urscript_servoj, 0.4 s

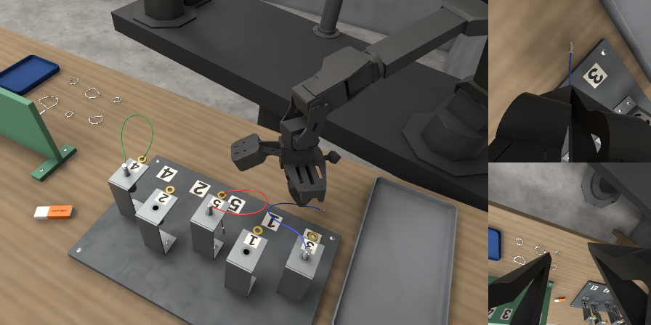R joints 37 -10 102 1 78 -9, 329 -262 1051, 11 11 -99, -72 69 -1, 46. L joints 28 25 84 -12 72 -18, 484 288 907, 7 19 -98, 76 62 18, 0. Camera 833 384 1408, -55 -34 -76, -59 80 6
servoj([0.6479, -0.1688, 1.7840, 0.0176, 1.3697, -0.1604]) # right
rq_move(78) # right
servoj([0.4926, 0.4371, 1.4729, -0.2105, 1.2612, -0.3193]) # left
rq_move(255) # left

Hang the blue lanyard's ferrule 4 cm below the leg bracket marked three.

servoj([0.5183, 0.2983, 1.5947, -0.3852, 1.1167, 0.0897]) # left
